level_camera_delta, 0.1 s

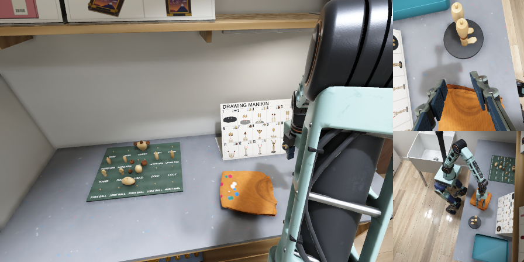R 381 506 446, 27 96 9, 24 2 -97, 45. Base. Head 3 39. Camera 1492, 0 63 78, 100 0 0

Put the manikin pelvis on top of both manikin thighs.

R446508502500502503501 B500500500 E501500
